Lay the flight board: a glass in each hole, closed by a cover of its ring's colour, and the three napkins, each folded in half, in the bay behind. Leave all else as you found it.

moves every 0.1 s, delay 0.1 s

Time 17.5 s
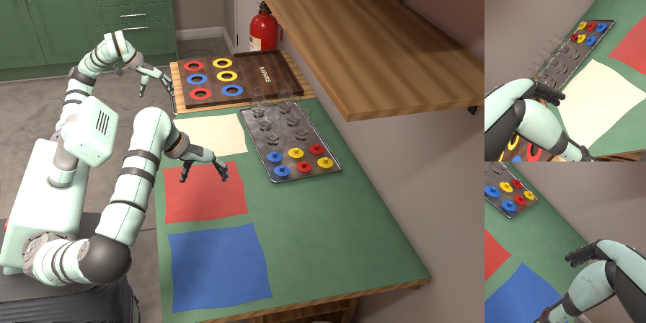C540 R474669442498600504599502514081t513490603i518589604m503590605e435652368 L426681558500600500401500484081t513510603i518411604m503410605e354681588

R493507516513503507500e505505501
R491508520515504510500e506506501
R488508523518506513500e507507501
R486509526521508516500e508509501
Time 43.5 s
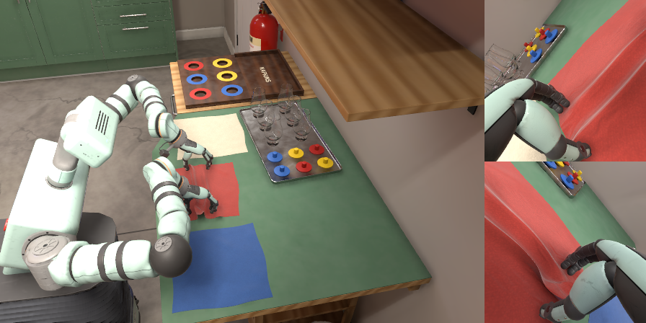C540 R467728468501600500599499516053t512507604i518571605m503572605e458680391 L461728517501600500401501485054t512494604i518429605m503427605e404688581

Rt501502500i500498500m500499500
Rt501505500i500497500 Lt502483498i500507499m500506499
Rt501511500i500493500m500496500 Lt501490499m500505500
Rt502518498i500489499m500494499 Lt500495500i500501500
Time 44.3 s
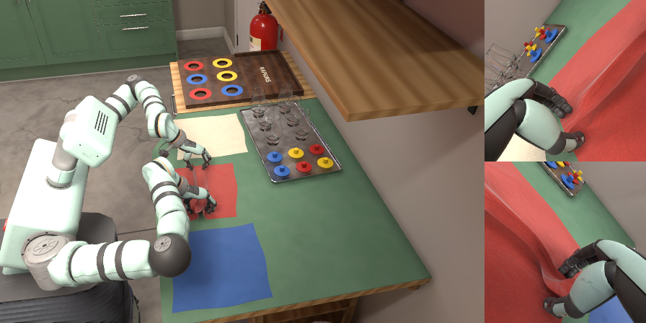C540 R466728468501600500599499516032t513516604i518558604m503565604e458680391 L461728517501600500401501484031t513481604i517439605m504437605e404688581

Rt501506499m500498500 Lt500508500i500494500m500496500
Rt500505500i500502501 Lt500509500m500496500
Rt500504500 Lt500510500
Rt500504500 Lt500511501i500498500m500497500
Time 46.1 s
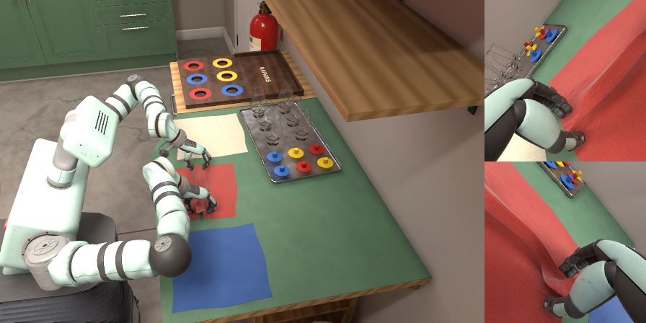C540 R466728468501600500599499516035t512515604i518562605m503564605e458680391 L461728517501600500401501484031t513480604i517437605m504436605e404688581

Rt501512498i500496499 Lt500507500i500499500
Rt501508499m500498500 Lt500508500
Rt501505500i500502501m500499501 Lt500508501
Ri500502501 Lt500506501i500501500m500501500
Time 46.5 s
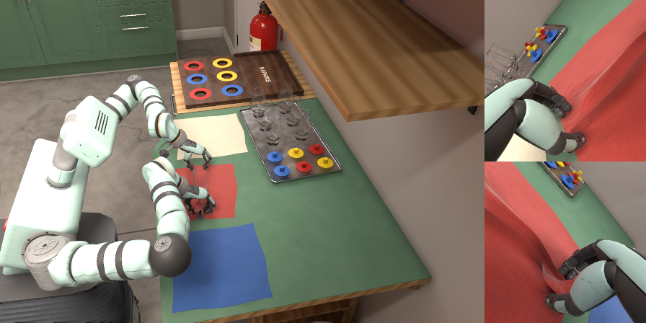C540 R466728468501600500599499516027t512519604i518556604m503560604e458680391 L461728517502600500401502484034t513483604i517436605m504437605e404688581

Rt500502500i500503501m500501501 Lm499500500
Rt500499500i500504500m500502500 Lt500498500i500503500m500502500
Rt500498500m500503500 Lt500492499i500506499m500503499
Rt500498500i500503500 Lt500491499i500507499m500504499
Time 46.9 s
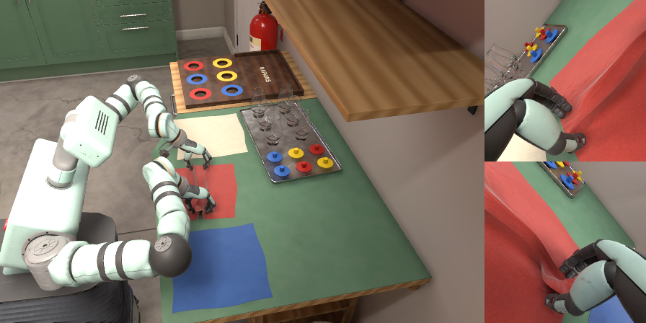C540 R466728468501600500599499516030t512518604i518561605m503561605e458680391 L461728517502600500401501484032t513482604i517438605m503437605e404688581

Rt500498500 Lt500493499i500504499
Rt500501500m500499500 Lt501492499i500503500m500503500
Rt501507500i500496500m500497500 Lt500494499i500501500m500501500
Rt501513498i500492499m500496499 Lt500495499i500500501
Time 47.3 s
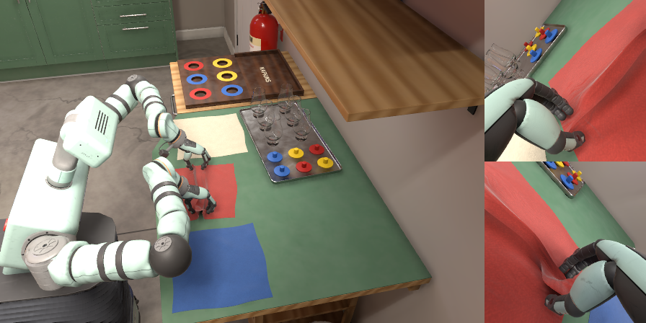C540 R466728468501600500599499516032t512518604i518562605m503562605e458680391 L461728517501600500401501484025t513480604i517444604m503442604e404688581

Rt502516496i500490498m500495498 Lt500496500
Rt502517496i500492498m500495499 Lt500497500i500499500m500500501
Rt501512497 Lt500498500i500498500
Rt500504500i500499501 Lt500499500m500500501
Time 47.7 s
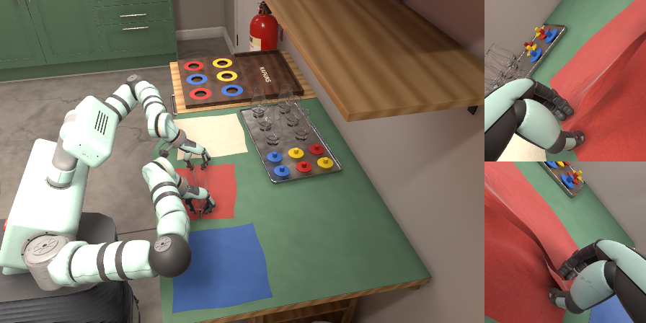C540 R467728468502600500599498516011t514531601i518552603m503556603e458681391 L461728517501600500401501484025t513480604i517443605m503441605e404688581

Rt499497502i500501501 Lt500500501i500498500m500499500
Ri500502501m500500501 Lt500497500i500501500m500501500
Rt500495501i500503501m500501501 Lt501491498i500505499m500503499
Rt499491502i500505501m500502501 Lt501485496i500509498m500505499
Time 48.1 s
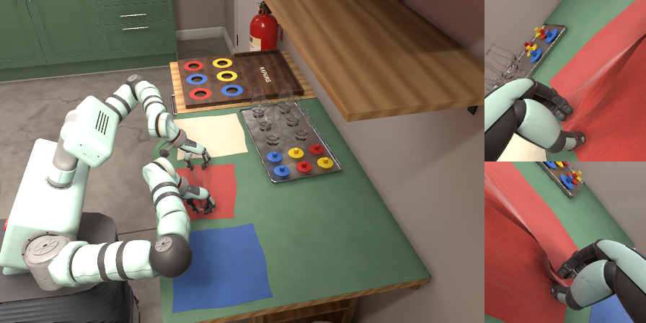C540 R467728468502600500599498516009t513532602i518552604m503555604e458681391 L461727517501600500401501484026t513481605i517442605m503442605e404688581

Rt499490502i500506501 Lt501484496i500509498m500505499
Rt499492502i500504501m500500501 Lt501485496
Rt499491503i500503502 Li500504499m500504499
Rt499493502
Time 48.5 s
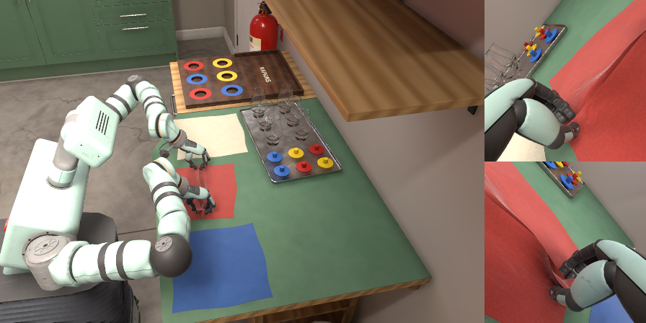C540 R467728468502600500599498515014t513529603i518554604m503555604e458680391 L461728517502600500401501484005t514466601i517451603m503446604e404688581

Rt500497501i500502500 Lt500495499i500504500m500504500
Rt500505499i500497499m500497500 Lt500496499
Rt501511497i500493498m500495499 Lt500498500i500503499
Rt501513496i500491498 Lt500500501i500502499
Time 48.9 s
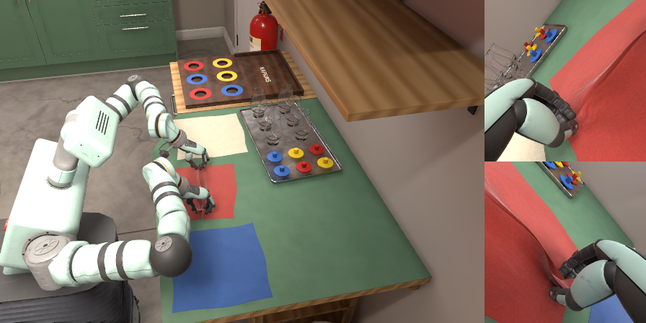C540 R467728468502600500599498515013t513529603i518553604m503555605e458680391 L461728517502600500401502484001t514465601i518452604m503450604e404688581

Rm500495498 Lt500501501i500501500
Rt501506498i500495499m500495499 Lt499507503i500497502m500499502
Rt501505498i499495498m500495499 Lt499504502i500497501m500499501
Rt501506498 Lt500497499i500501499m500501500
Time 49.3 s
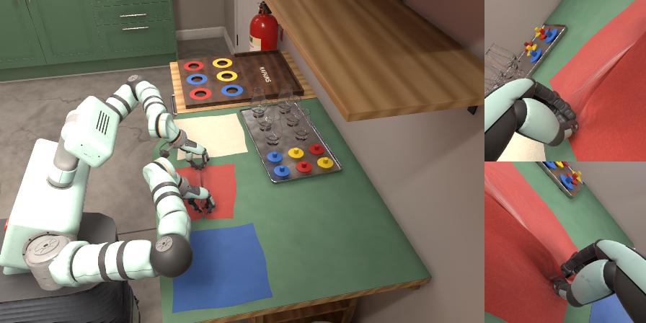C540 R467728468502600500599498515001t514537601i518549604m503551604e458680391 L461728517502600500401502484003t513467603i518452604m503451604e404688581

Ri499494498m500497500 Lt501492498i500505498m500503499
Lt500494498i500504499
Ri500493498 Lt501492497i500505499m500504499
Rt501507497m501497499 Lt501493497
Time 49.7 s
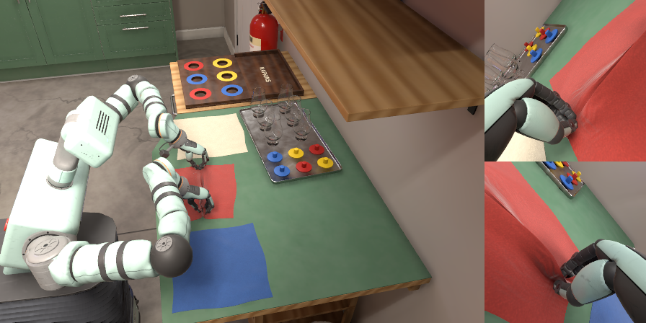C540 R467728468502600500599498516000t513537601i517549604m503550604e458680391 L461728517502600500401502484000t513462602i518454604m503452604e404688581

Ri500493498 Li499505498
hold
Rm500497499 Lt501494498i499506498m500502500
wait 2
Lt502493497
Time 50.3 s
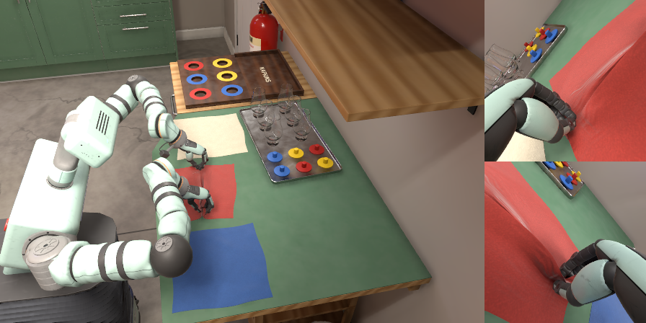C540 R467728468502600501599498515000t514537602i518549604m504549604e458680391 L461728517502600500401502484000t513460601i518454604m504455604e404688581

Li500507497m501502499
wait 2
R498499499 L499497499
R498496499t501508497 L499494499
R499494500i499492497 L499492499
R499492500m500497499 L499492499
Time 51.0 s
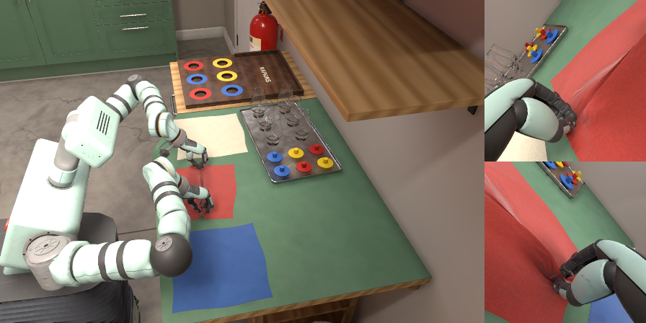C540 R467727468502600500599498515000t514537602i517549604m504549604e458680391 L461726517502600500401501484000t513460601i518454604m504456604e404688581

R499492499 L499492500
R499492499 L499492500
R499492499 L499492499t500507504i500498502m499499502
R499493499 L499493499t500504504i500500502m499502502
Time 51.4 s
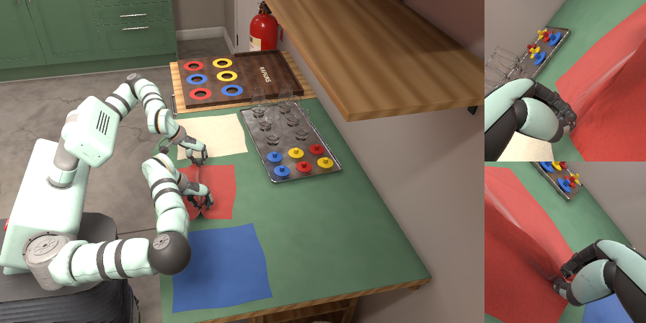C540 R467724468502600500599498516000t514537602i517549604m504548604e458678391 L461723517502600500401502484000t513461602i518453604m504455604e404686581

R499495499 L500495499t500502502i500502501
Li500505500m500503500
L499499499t500494498i500504499m500502499
Lt501488496i499508497m501504498
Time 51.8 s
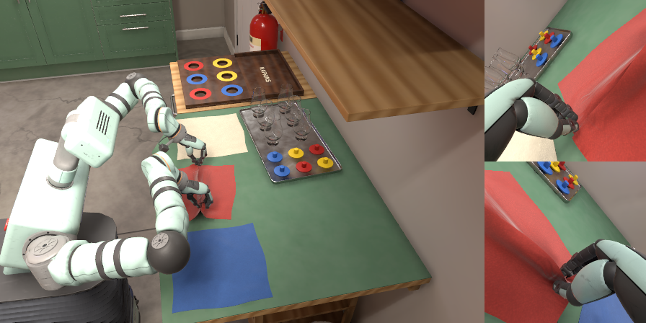C540 R467723468502600500599498516000t514537602i517549604m504548604e457677391 L461723517502600500401502484000t513464604i518455606m503458605e404686581

hold
Lt501496499i500502499m500501500
R499500499 L499498499t501498499
R499503499 L499497499t500501500i500500499m500498500
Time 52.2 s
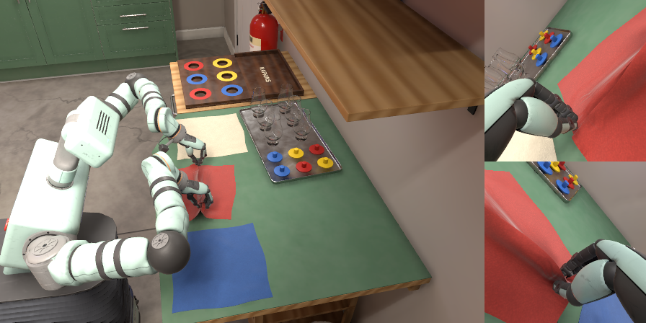C540 R467723468502600500599498516000t514537602i517549604m504548604e457677391 L461723517502600500401502484000t513463604i518455606m503458606e404686581

R499505499 L499497498t500505500i500498500m500495500
R499505499 L500497498t500506500i500497500m500495500
R499505499 L500497499t500506500i500497500m500495500
R499505499 L499497499
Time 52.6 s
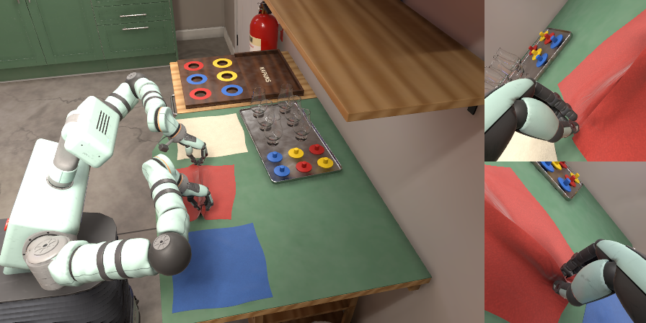C540 R467726468502600500599498516000t514537602i517549604m504548604e458679391 L461722517501600500401501484003t512468604i518452605m503453605e404685580

R499505499500500501500 L499497498t500504500i500498500m500497500
R499505499 L499497498501500501500t500502500i500498500
R499503499 L499497499t500503500i500497500m500497500
R499501499 L499497499500500500500m500498500
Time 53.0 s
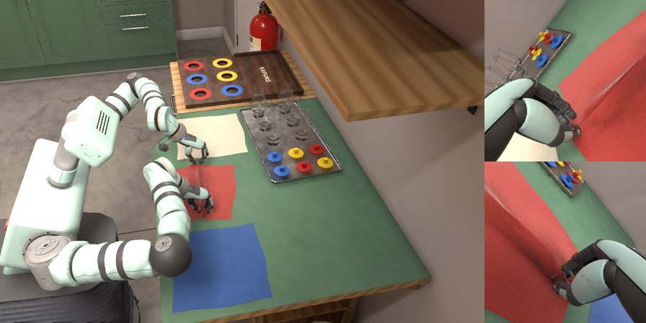C540 R467728468501600500599499516000t514537602i517549604m504548604e458680391 L461721517501600501401501484009t512471604i518450605m503450605e405685580

Rt501507498i500493498 Lt500503500i500497500m500497500
Rt500501500i501496499m500500501 L500499498
Rt499491502i501503501m500505501 Lt501503500i500497500m500497500
Rt499488502i501505501m500506501
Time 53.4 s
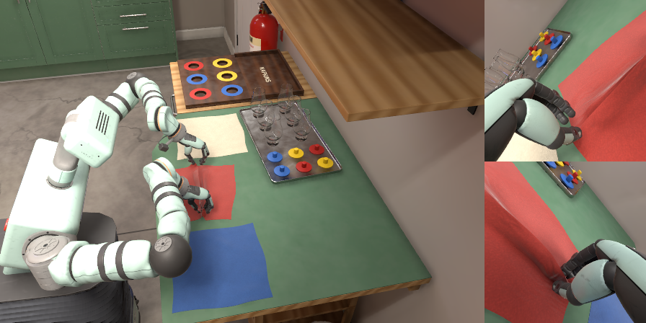C540 R467728468501600500599499515001t513535603i518549604m504548604e458680390 L461721516501600500401501484015t512474604i518447605m503447605e405685580

Rt499488502i500506501m500507501
Rt499489502i500507502m500506502 Lt500501500
Rt500490502
Rt500490502i500506502m500504502
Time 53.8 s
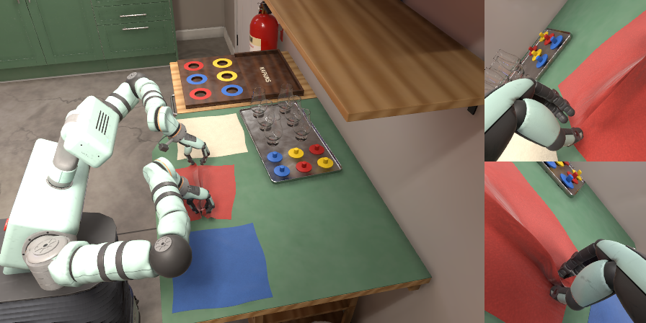C540 R467728468501600500599499515012t513528604i517551605m504553605e458680390 L461721516501600500401501484018t513476604i518445605m503445605e405685580

Rt500487501i500509501m500507501 Lt500502500i500499500m500499500
Rt500487501i501510501m500508501
Rt500488501i501510501 Li500499500m500499500
Rt500490501i501508501m499506501
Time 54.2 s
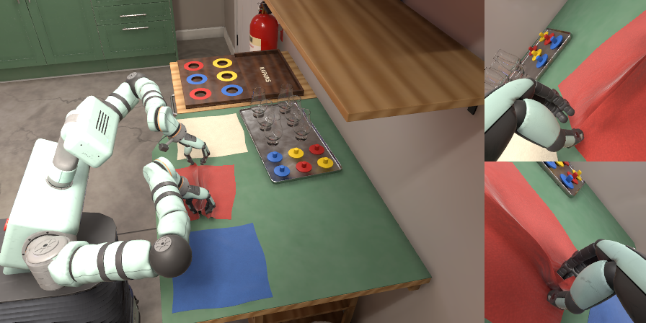C540 R467728468501600500599499516023t513521604i518556605m504557605e458680390 L461721516501600500401501484020t513477604i518445605m503444605e405685580

Rt500488501i500510501m499508501 Lt500501500i500498500m500498500
Ri500510500
Rt501487500i500512499m500509500 Lt500503500i500497500m500497500
Rt501487500 L500498498
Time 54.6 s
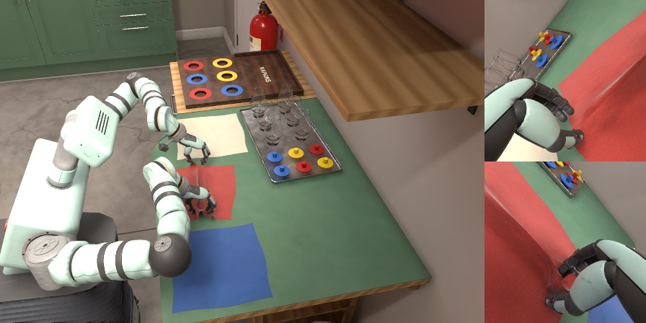C540 R467728468501600500599499515034t512517604i518565605m503563605e458680391 L461721516501600500401501484024t513479604i518442605m503442605e405685580

Rm500506500
Rt500502500i500498500m500499500
Rt501511499i500491500m500495500
Rt501518497i500486499m500492499
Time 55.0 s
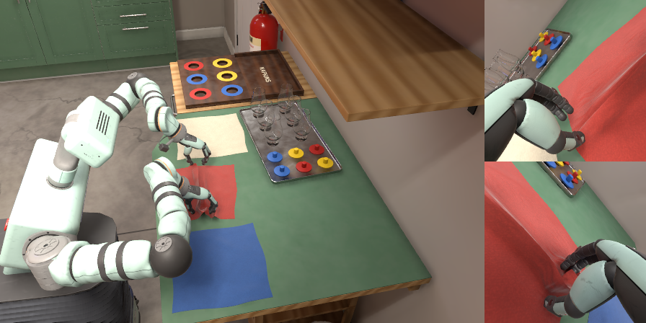C540 R467728468501600500599499515037t513517604i518566605m503566605e458680390 L461721516501600500401501484027t513480604i518441605m503441605e405685580

Rt501515497i500490499m500493499 L499499499t500502500i500498500m500498500
Rt501507499i500497500
Rt500498500i500501500m500497500 Lt500503500i500497500m500497500
Rt499491502i500505501m500501501
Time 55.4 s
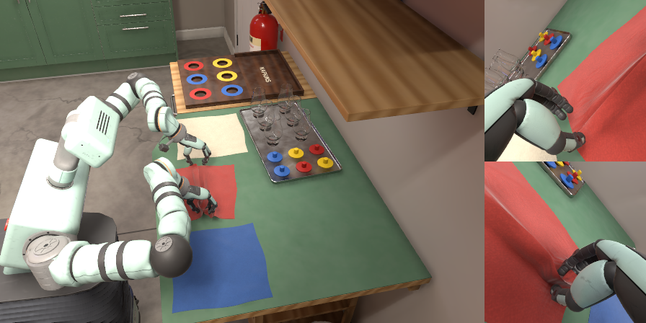C540 R467728468501600500599499516018t514529602i518558604m503562604e458680391 L461721516501600500401501484031t512482604i518439605m503439605e405685580

Rt499484502i500509501m500504501 Lm500499500
Rt499484502i500509501m500505501
Rt500485502i500509501m500505501
Rt500485501i500507501m500505501
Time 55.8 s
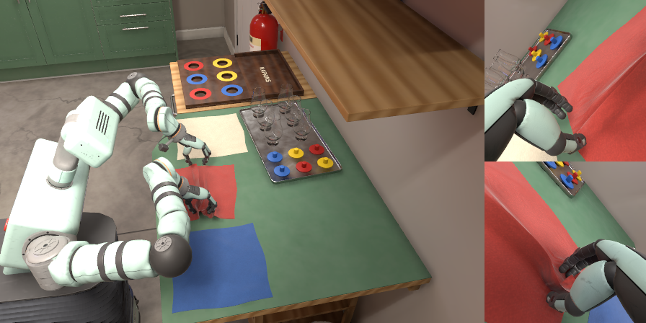C540 R467728468501600500599499516034t513519604i518566605m503565605e458680391 L461721516501600500401501484033t512483604i518438605m503438605e405685580

Rt500485501m501505501
Rt500485500i500504500
Rt500487500
Rt500488500
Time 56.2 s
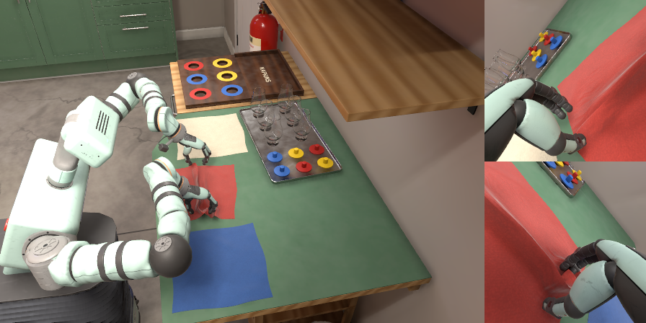C540 R467728468501600500599499515045t513511604i518570605m504567605e458680390 L461721516501600500401501484033t512484604i518438605m503438605e405685580

Rt500487500i500504500m500506501 Lt500502500i500499500m500499500
Rt500488500m500507501
Rt500485499i500503500m500511500 L500498498t500503500i500497500m500497500
Rm500511500
hold
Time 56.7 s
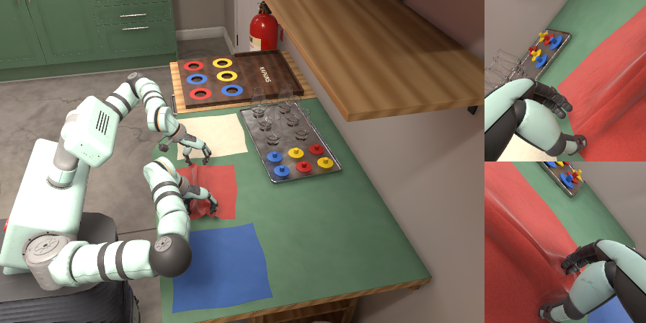C540 R467728468501600500599499515059t513501604i518573605m504571605e458680391 L461721516501600500401501484037t512486604i518436605m503436605e406685579

Rt500505501i500497500m500499501
Rt500516501i500493500m500494500
Rt501523501i500489500m500492500
Rt501518500i500493500m500493500 L499499499t500502500i500499500m500499500
